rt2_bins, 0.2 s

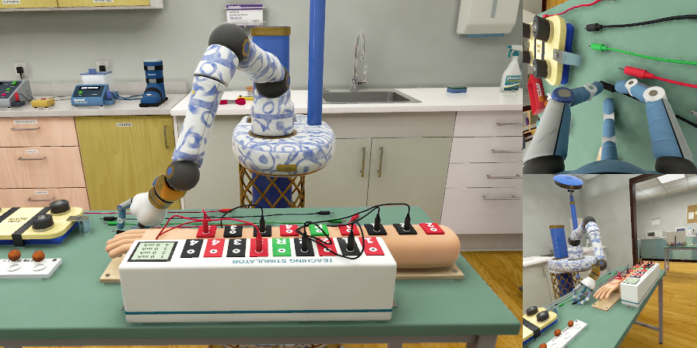R 442 -378 817, -26 -67 -69, 26 64 -72, 22, tips 0 -20 147, 18 7 146, -17 7 146. Base. Camera 1356 -24 1297, -94 -1 -34, -1 100 -2

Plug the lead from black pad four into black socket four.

0 128 128 128 128 128 128 246 128 131 128 119 122 124 139 121 122 128 128 128
